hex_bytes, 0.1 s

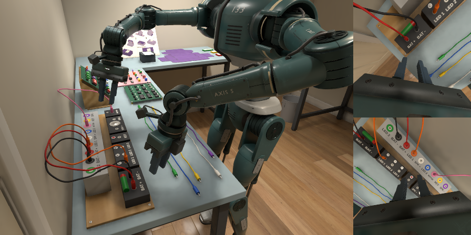R -244 326 729, -21 95 -22, -96 -16 21, 28. L -52 418 487, -28 96 3, 57 14 81, 28. Base. Camera 1365, 0 48 88, 100 0 0

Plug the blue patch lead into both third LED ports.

6D07B382C7F16F173DBF37C287A7F7805700893BF2800800800
